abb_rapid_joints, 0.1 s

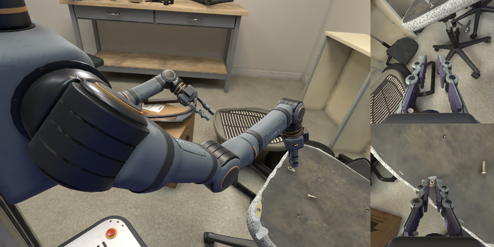R joints 45 2 55 -11 -81 45, 697 -281 632, 31 -22 -93, -70 -71 -7, 10. L joints 28 6 70 65 -79 -102, 631 75 674, 30 -83 -46, -90 -9 -42, 20. Torso joints 486. Camera 13 -425 1166, 57 59 -57, 74 -67 5
T_ROB_R: MoveAbsJ [45.0,1.6,55.0,-11.5,-81.4,44.6], vmax, fine, tool0;
T_ROB_R: g_MoveTo 10.1;
T_ROB_L: MoveAbsJ [28.4,6.4,70.2,65.2,-78.6,-102.5], vmax, fine, tool0;
T_ROB_L: g_MoveTo 20.0;
Set_torso [485.6];

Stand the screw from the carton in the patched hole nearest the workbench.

T_ROB_R: MoveAbsJ [45.4,1.4,53.8,-11.7,-80.6,44.9], vmax, fine, tool0;
T_ROB_R: g_MoveTo 0.0;
